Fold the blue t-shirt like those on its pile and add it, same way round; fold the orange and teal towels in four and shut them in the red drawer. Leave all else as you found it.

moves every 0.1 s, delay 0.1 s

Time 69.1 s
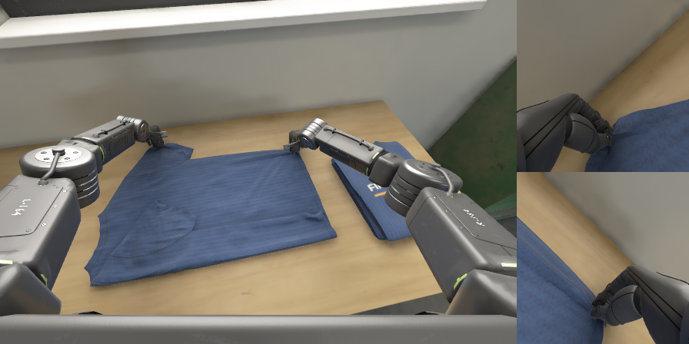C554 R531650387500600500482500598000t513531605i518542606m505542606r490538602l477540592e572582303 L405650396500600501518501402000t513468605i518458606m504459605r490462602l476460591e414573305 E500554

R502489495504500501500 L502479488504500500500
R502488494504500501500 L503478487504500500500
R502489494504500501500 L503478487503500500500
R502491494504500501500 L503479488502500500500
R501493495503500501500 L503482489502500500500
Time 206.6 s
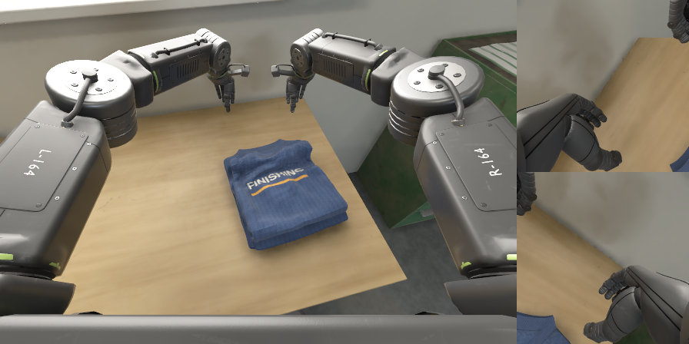C554 R524605396501598479497521598045t513510604i517568605m503568605r489569602l477571592e557544315 L475605397499598479493479403046t513490604i517432605m503431605r490431602l477429592e441545316 E500554

L499501496501503499500
L498502494502507498500
L496504491503513497500
L496506489504517496500
L495507487505520495500
L495507487506521494500
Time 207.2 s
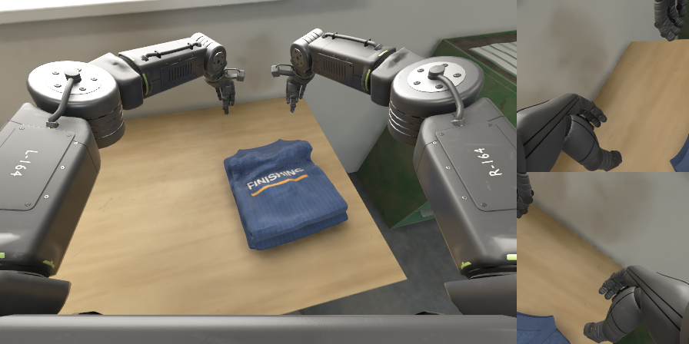C554 R524605396501598479497521598045t513510604i517568605m503568605r489569602l477571592e557544315 L474607396499598481482481403046t513490604i517432605m503431605r490431602l477429592e434545316 E500554

L495507487506521494500
L495507487506521494500
L495508487505521494500
L495508488505522494500
L494508488505522494500
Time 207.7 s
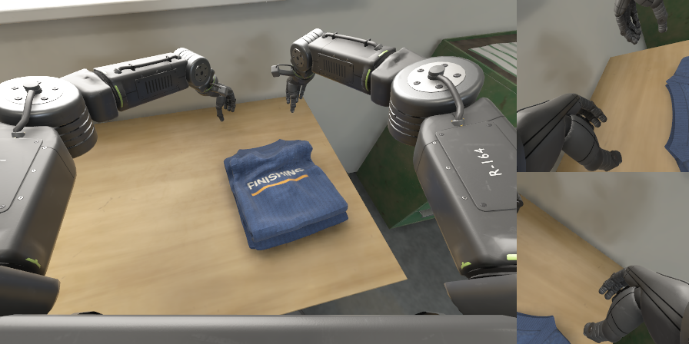C554 R524605396501598479497521598045t513510604i517568605m503568605r489569602l477571592e557544315 L473610391502599489454491412046t513490604i517432605m503431605r490431602l477429592e422549313 E500554

L495508488506522494500
L495508487506521494500e486518492
L495508488506521494500e489518492
L495508488505521494500e494518495
L495509488505522494500
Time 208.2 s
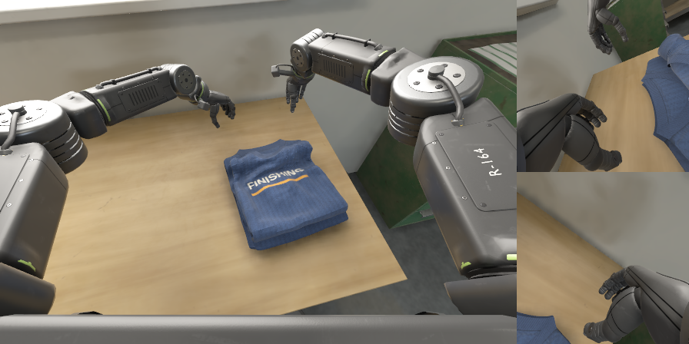C554 R524605396501598479497521598045t513510604i517568605m503568605r489569602l477571592e557544315 L471614387508600495429502429046t513490604i517432605m503431605r490431602l477429592e415556310 E500554

L495508488505522494500
L495508488506522494500
L494508487506522495500
L495508487506521495500
L495508488506521495500
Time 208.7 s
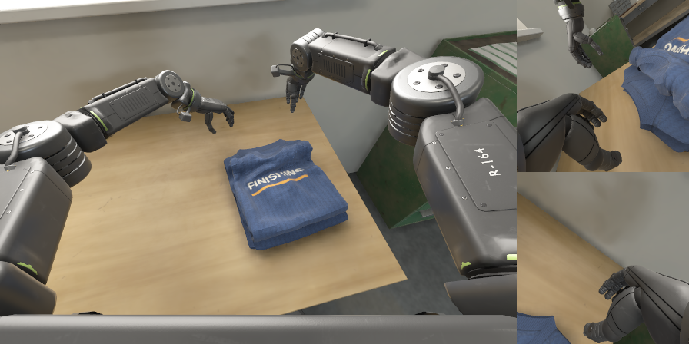C554 R524605396501598479497521598045t513510604i517568605m503568605r489569602l477571592e557544315 L469617383515599499412513454046t513490604i517432605m503431605r490431602l477429592e413564307 E500554

L495508488505522494500
L495508488505522494500
L495508488505521494500
L497507489505518495500
L497505491504514496500
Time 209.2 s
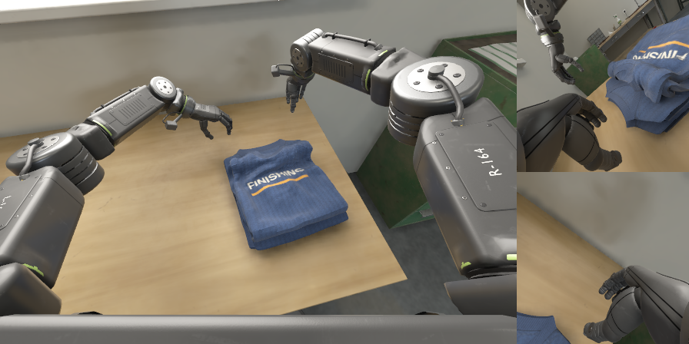C554 R524605396501598479497521598045t513510604i517568605m503568605r489569602l477571592e557544315 L467621379523597501404523483046t513490604i517432605m503431605r490431602l477429592e415569307 E500554

L499503494503509498500
hold
hold
L500499498
hold
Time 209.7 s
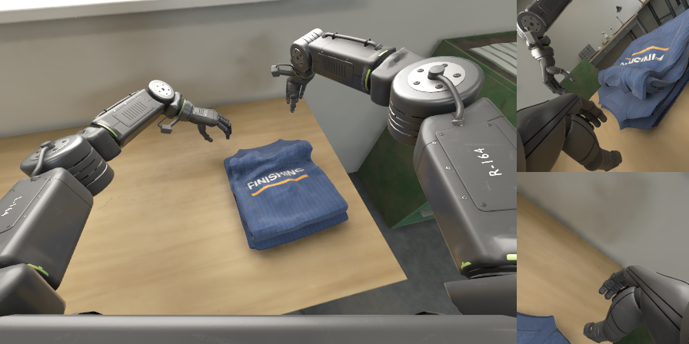C554 R524605396501598479497521598045t513510604i517568605m503568605r489569602l477571592e557544315 L466622377526597501404526497046t513490604i517432605m503431605r490431602l477429592e418571308 E500554

hold
R501497498 L500497498
R501492498e497496500 L500492498e505491503
R501484498e497488500 L500484498e505483503
R500476498e496479500 L501475498e505474503
R501468497e496473500 L501468498e504470502
R500463497e497469500 L501463498e502467502
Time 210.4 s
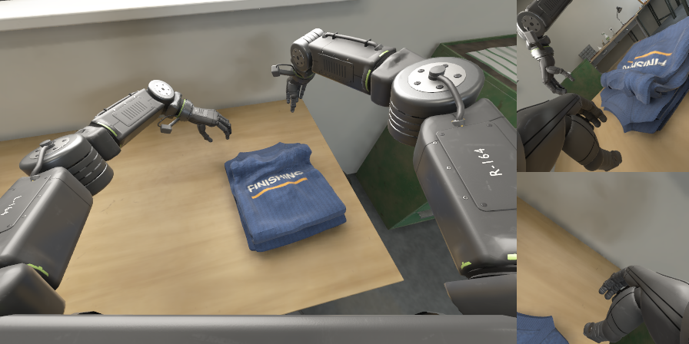C554 R524605396501598479497521598045t513510604i517568605m503568605r489569602l477571592e557545315 L466622377526597501404526497046t513490604i517432605m503431605r490431602l477429592e418572308 E500554

R501463497e497469500 L500463498e502467502
R500466498e496471500 L500465498e503468502
R501468498e496472500 L500467498e504469502
R500468498e496472500 L501468498e505469502
R501469498e496472500 L501469498e505470502
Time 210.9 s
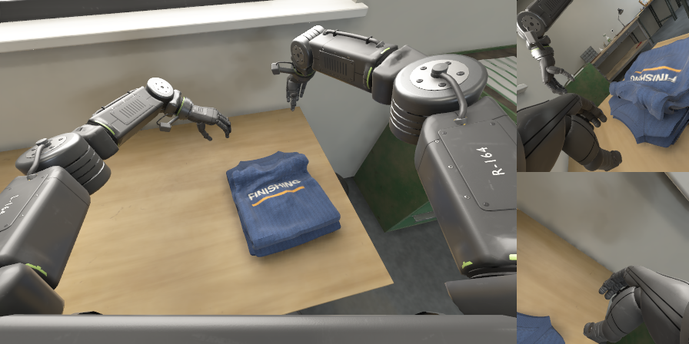C554 R524604396501598479497521598045t513510604i517568605m503568605r489569602l477571592e557544315 L466621377526597501404526497046t513490604i517432605m503431605r490431602l477429592e417571308 E500554

R501469498e496473500 L501469498e505470502
R501473498e496475501 L501473498e507472502
R500479498e495480501 L500479498e508476502
hold
hold
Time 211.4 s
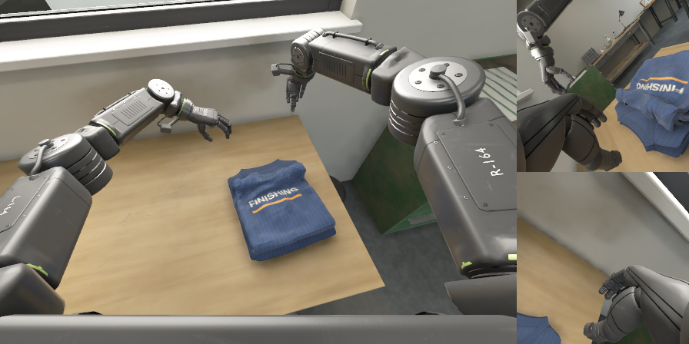C554 R524605396501598479497521598045t513510604i517568605m503568605r489569602l477571592e557545315 L466622377526597501404526497046t513490604i517432605m503431605r490431602l477429592e418571308 E500554

hold
L501498498
hold
R501498497
hold
B498497502
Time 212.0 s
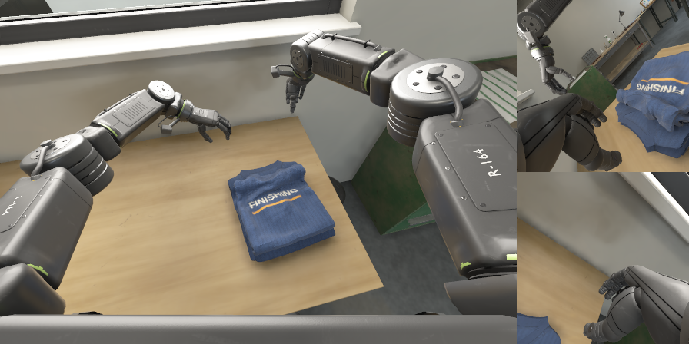C554 R524606396501598479497521598045t513510604i517568605m503568605r489569602l477571592e557544315 L466623377526597501404526497046t513490604i517432605m503431605r490431602l477429592e418571308 E500554

B493489508
B487479516
B481468523
B475459529
B471452535
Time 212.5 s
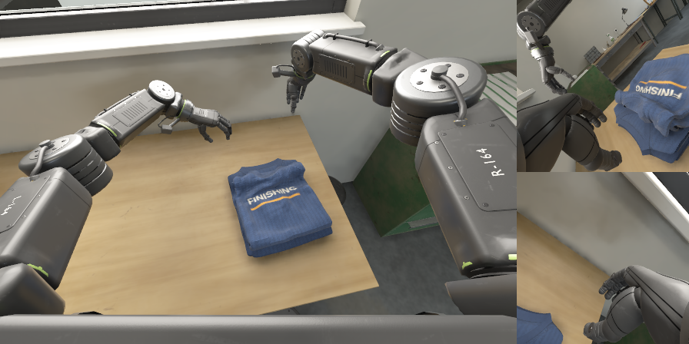C554 R525606396501598479498521598045t513510604i517568605m503568605r489569602l477571592e560544314 L467623377526596501404526497046t513490604i517432605m503431605r490431602l477429592e419571306 E500554

B468447539
B467444541
B467443541
B468445540
B470448538
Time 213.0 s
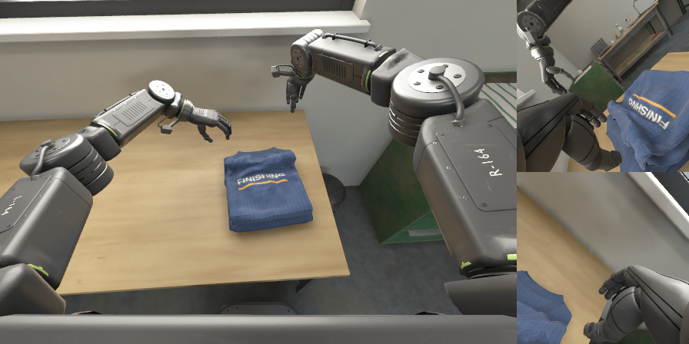C554 R524605396501598479497521598045t513510604i517568605m503568605r489569602l477571592e557544315 L466623377526597501404526497046t513490604i517432605m503431605r490431602l477429592e418571308 E500554

B473454534
B477462528
B482472521
B489482513
hold
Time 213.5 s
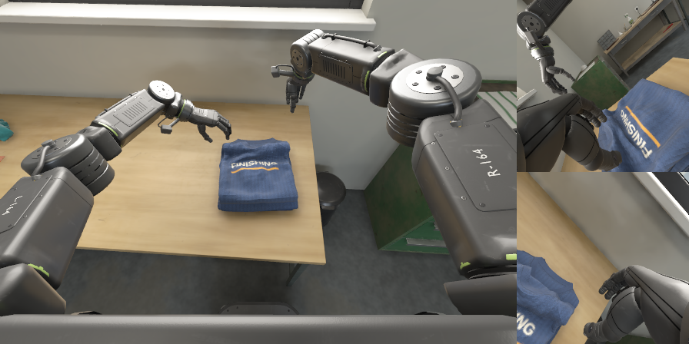C554 R524606397501598479497521598045t513510604i517568605m503568605r489569602l477571592e555545316 L465622378526597501403526497046t513490604i517432605m503431605r490431602l477429592e417571309 E500554

hold
hold
hold
hold
hold
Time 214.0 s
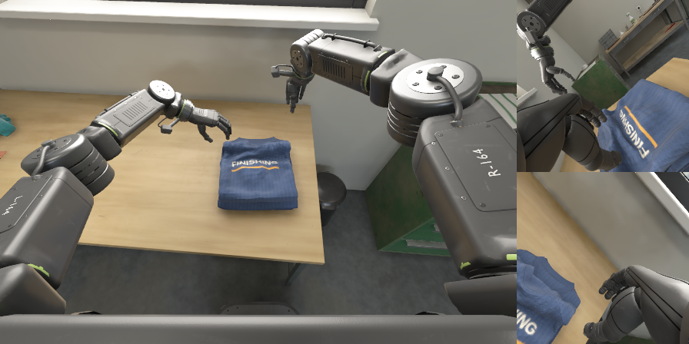C554 R524606396501598479497521598045t513510604i517568605m503568605r489569602l477571592e558544314 L466623377526596501404526497046t513490604i517432605m503431605r490431602l477429592e419571307 E500554

hold
hold
hold
hold
hold
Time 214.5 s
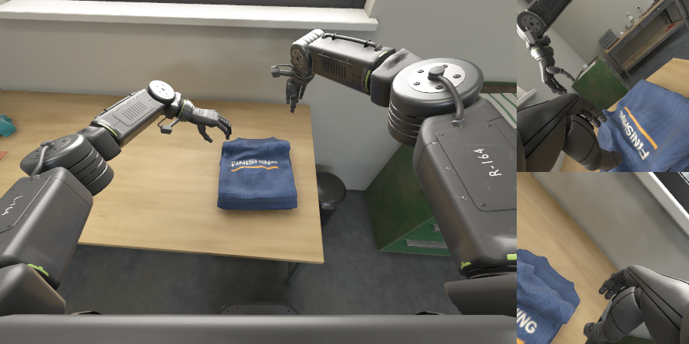C554 R524606396501598479497521598045t513510604i517568605m503568605r489569602l477571592e557544315 L466623377526597501404526497046t513490604i517432605m503431605r490431602l477429592e418571308 E500554

hold
hold
Re499510501
Re499518501
Re501522499
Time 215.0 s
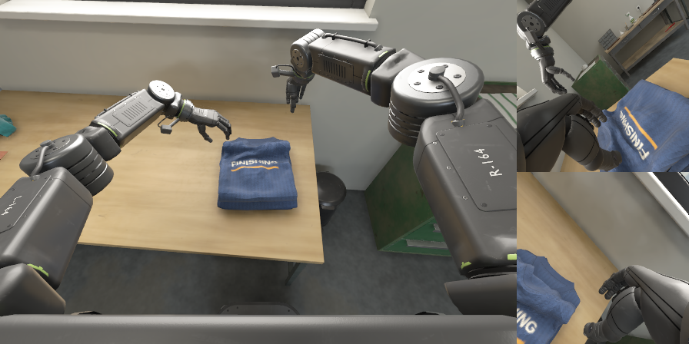C554 R524605396501598479497521598045t513510604i517568605m503568605r489569602l477571592e557545315 L466623377526597501404526497046t513490604i517432605m503431605r490431602l477429592e418571308 E500554

Re499524500
Re498526498
Re495526499
Re493525498
Re490524498
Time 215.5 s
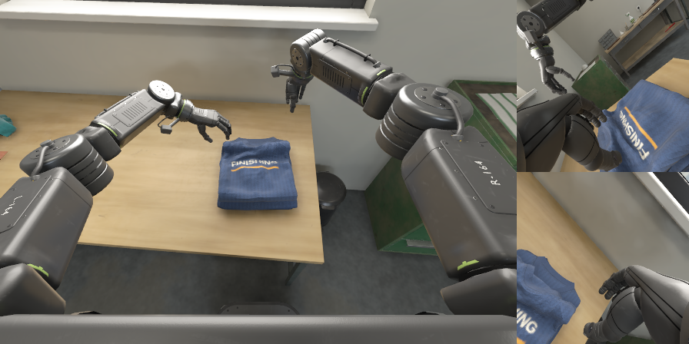C554 R524605396501598479497521598045t513510604i517568605m503568605r489569602l477571592e559554315 L466623377526597501404526497046t513490604i517432605m503431605r490431602l477429592e418571308 E500554

Rt500498500i500503500m500503500r500502500l500502500e489523497 Lt500503500i500497500m500498500r500498500l500498500
R500502496t500493500i500507500m500507500r500507500l500504500 L502499498500497501500t500507500i500493500m500493500r500493500l500496499
R500503495501500500500 L503499498499493501500t500507500
R500506493l500502500e501512497 L504499498498487502500
R500507492502501500500l500503499e504514496 L505499498497482503500
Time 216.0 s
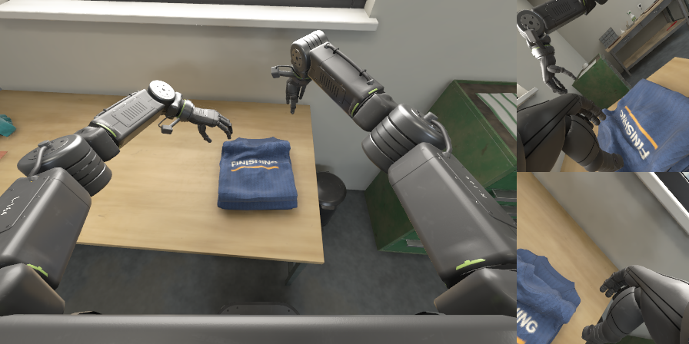C554 R524606396501598479497521598056t513505605i517574605m503574605r489575602l477575592e557562313 L466623377525597502403525494056t513495604i517426606m503426605r490425603l477426591e417571307 E500554

R500509491503501500500e507514496 L506499498497479503500
R500509490 L507498498497478503500
R500509490503500500500 L507498498497478503500
R499510489502500501500 L507498498496478503500
R499509489502500501500 L507499499496478503500
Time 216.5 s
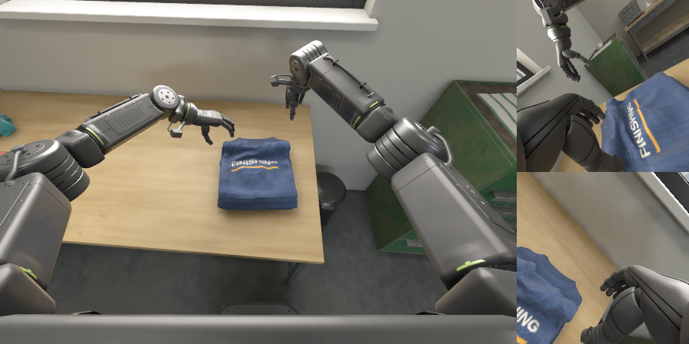C554 R524610393501598482498518598059t513503604i517575605m503575605r489576602l477578591e561567312 L468623377520598503408520467060t513497604i517425605m503424605r490424602l477425591e409569304 E500554

R499509489502501501500 L507498499497478503500
R500509489502501500500 L506499499497478503500e495482502
R500509489503501500500 L506498498497478503500e497477504
R500509488 L506499498496478503500
R499508488502500500500 L506499498496478503500
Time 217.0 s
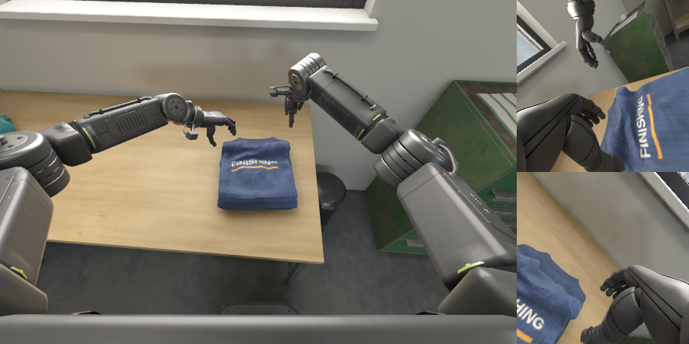C554 R523614390500599485499515599059t513503604i517575605m503575605r489576602l477578591e566572309 L470623377514599504421514440060t513497604i517425605m503424605r490424602l477425591e405563303 E500554

R500508488502500500500 L506499498496478503500
R500508488502500500500 L505499499497478503500
R500508488503500501500 L505499499497477503500
R500508488 L505499499497477503500
R500507488503501501500 L504498499496477504500e513494508
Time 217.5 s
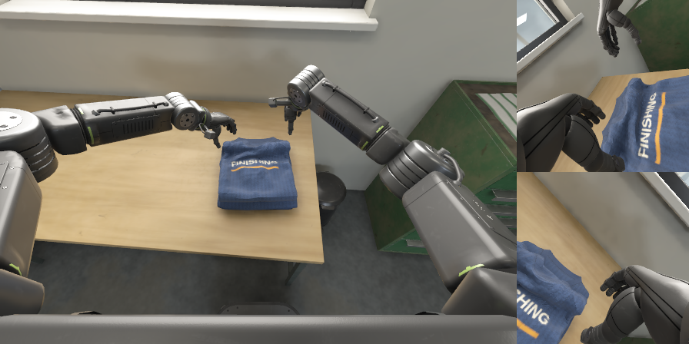C554 R523617386500599488499512599059t513503604i517575605m503575605r489576602l477578591e570576307 L472623377509600502442507419060t513497604i517425605m503424605r490424602l477425591e406555306 E500554

R499507487 L504499499496477504500e514496508
R500507487502501500500 L503499499497478504500
R500507487502500500500 L502499499497478503500
R500506487502500500500 L502499499497478503500
R500506487503500500500 L502499499497478503500
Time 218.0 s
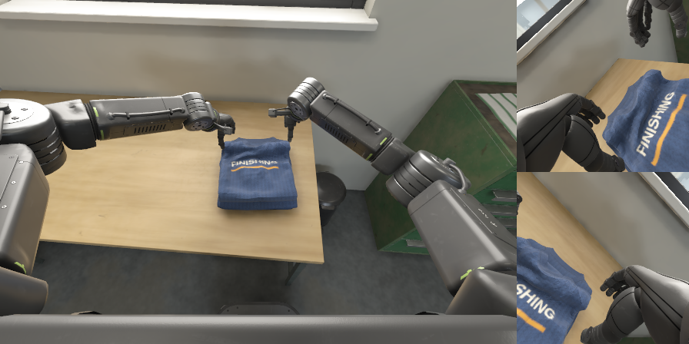C554 R523621381500600492500508600059t513503604i517575605m503575605r489576602l477578591e573579304 L473623377504600499470500405060t513497604i517425605m503424605r490424602l477425591e410553308 E500554

R500506485503501500500 L502499498498479504500
R499508480504501500500 L502500496500481503500
R500510470508501500500 L501503486504487502500
R500513459511500500500 L500506473509493501500e490504495
R500512452512500500500 L500509460512497501500e482505491
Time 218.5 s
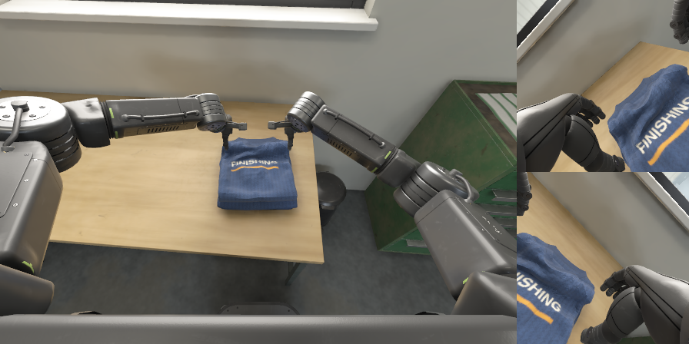C554 R522624375500600497501503600059t513503604i517575605m503575605r489576602l477578591e578583300 L474623376500600498497498400060t513497604i517425605m503424605r490424602l477425591e415554310 E500554

R499511450512500500500 L500510451512499500500
R499510452511500500500 L500512447512500500500
R500511454511500500500e520513474 L500514447511500500500
R500513455512500500500 L500516448512500500500
R500515456513500500500 L501517449513500500500
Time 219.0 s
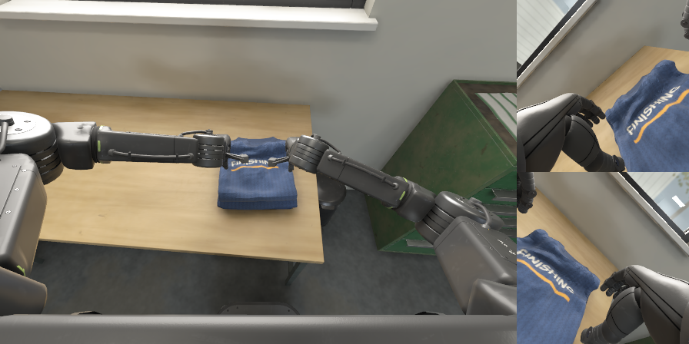C554 R522628357500599514501486599059t513503604i517575605m503575605r489576602l477578591e588591289 L473627360499599514500514401060t513497604i517425605m503424605r490424602l477425591e407558306 E500554

R500516459514500500500 L501518455514500500500e495526490
R500516464515500500500 L503518461515501499500e496533487
R500517468515499500500 L504518466515501498500e490562466
R500519471515500501500 L502518470515501499500e485583443
R500520473515500500500e502519469 L497520473516499500500e488579438
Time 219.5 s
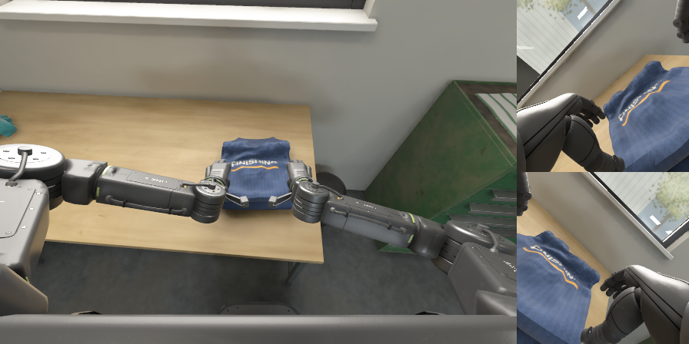C554 R522635343500594533501467594059t513503604i517575605m503575605r489576602l477578591e593597277 L474635343501594533499533406060t513497604i517425605m503424605r490424602l477425591e403571300 E500554

R499522472516500500500e498523463 L494522474517498501500e494563443
R500526471518500500500e494527454 L495527472519499501500e501549450
R500529471520500500500e491528449 L498530472520500501500e505542455
R500528475518500500500e489524454 L499529475518500501500e507535460
R500523480514499500500 L500523481515500500500e508527468
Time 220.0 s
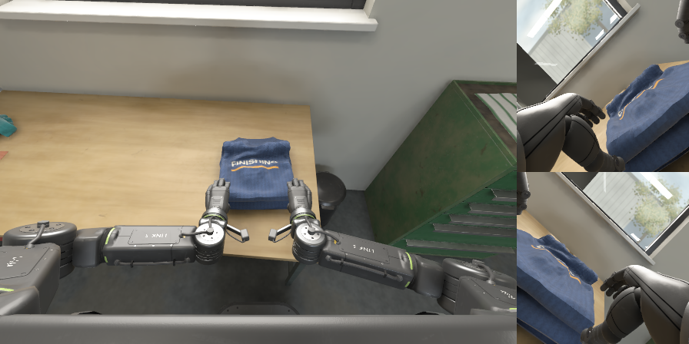C554 R522644333500584554501446584059t513503604i517575605m503575605r489576602l477578591e592606262 L473643333500584554500554416060t513497604i517425605m503424605r490424602l477425591e401597279 E500554

R499514488509499500500 L500515488
R500507494
hold
hold
hold
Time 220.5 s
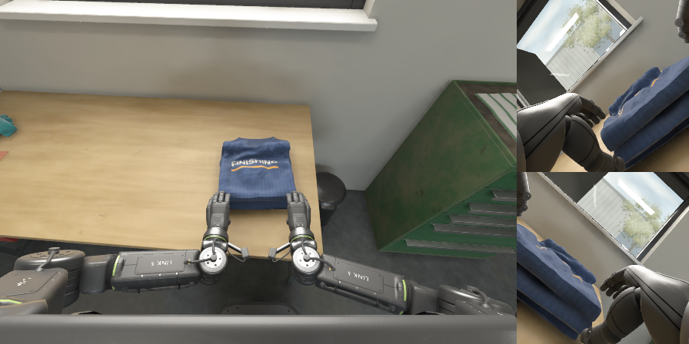C554 R522649329500577564501436577059t513503604i517575605m503575605r489576602l477578591e590610254 L473649329501577564500564423060t513497604i517425605m503424605r490424602l477425591e403604271 E500554

hold
hold
hold
L501500500
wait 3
R499500501t500501500i500499500m500499500r500499500l500499500 L500500501t500497500m500501500l500501501
R499501503t500502500r500495500l500495501 L500500503t500495500i500504500m500505500r500504500l500502501e500502496
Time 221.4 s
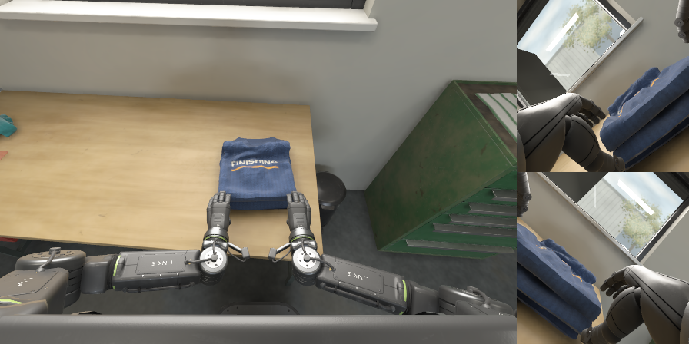C554 R522649328500577564501436577059t513503604i517575605m503575605r489576602l477578591e590610254 L473649329501577564500564423060t513497604i517425605m503424605r490424602l477425591e403604271 E500554

R499501506t500511500i500494500m500497500 L499501506e501503495
R499502508499501500500t500502500i500498500m500498500r500498500 L499502508499500501500t500499500i500499500m500501500r500504500e501504494
R498502510t500507500i500496500m500498500r500499500 L499502509t500491500i500503500m500501500e502504495
R498503510t500498500i500499500m500498500 L500502510t500499500i500502500m500501500e503504496
R498503511499500500500m500498500 L500502509499500500500t500494500i500503500m500502500e503504496
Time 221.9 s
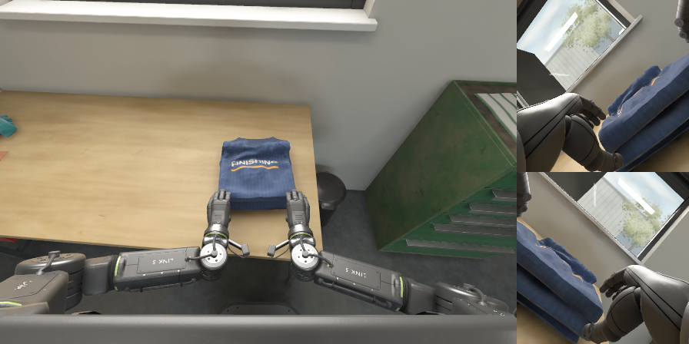C554 R522650331500577564501436577050t513509605i517571605m503573605r489572602l477573592e589611256 L473650332500577564500564423052t513492604i517427606m503428605r490428602l477427592e404605269 E500554

R498503510 L500503509t500503500m500501500e503503496
R498503511498500500500 L499503510499500500500t500503500e503503497
R498502510 L500503510e503504497
R499502511 L500502510499500500500e503504497
R499502510499500499500 L500502510e504504498
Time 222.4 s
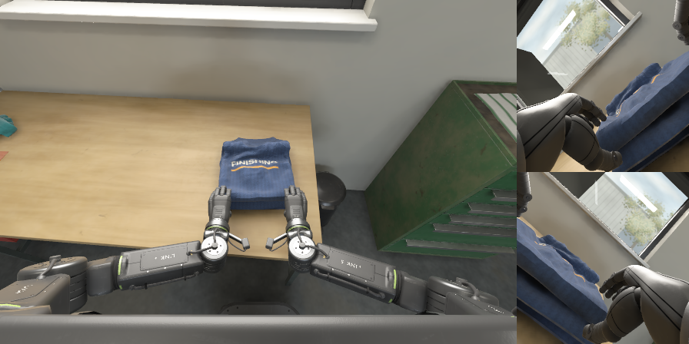C554 R521652336500578562501438578050t513508605i517570605m503571605r489572602l477573592e587611258 L473652336500578563499563422049t513491604i517430606m503429605r490429602l477427592e405607268 E500554

R499503510 L500502510499500500500e504502500
R500503510 L500503511
R500503511 L500503511
R500502511 L500502511
R500501511 L500500511
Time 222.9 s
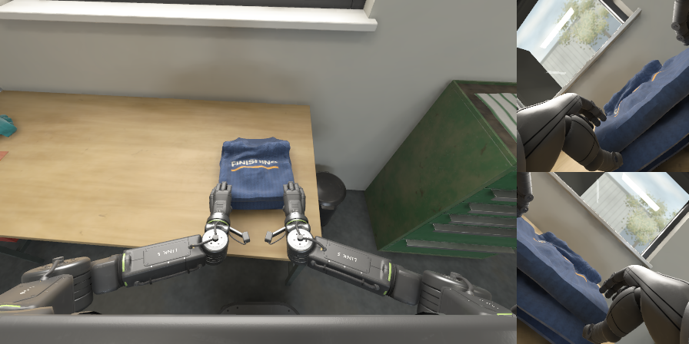C554 R521653340501579562501438579050t513508605i517570605m503571605r489572602l477573592e585611261 L473653340500579562499562421050t513492604i517430606m503429605r490429602l477427592e406608268 E500554

R500499511 L500499511
R500499511 L500499511
R500499511 L500499510
R500499509 L500500509
R500499507 L500499507
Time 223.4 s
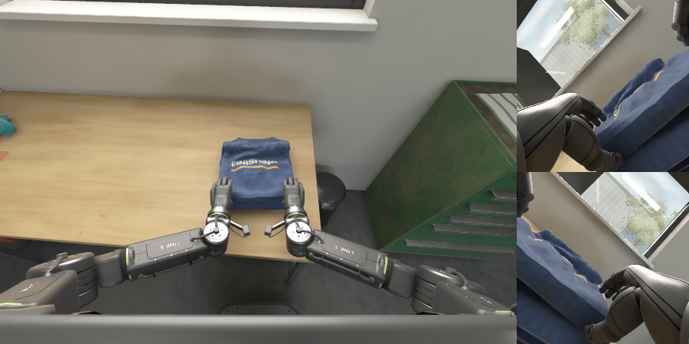C554 R521653345501579562501438579050t513508605i517570605m503571605r489572602l477573592e583611263 L473653345500579562499562421050t513492604i517430606m503429605r490429602l477427592e408608270 E500554

hold
L500499502
hold
hold
hold
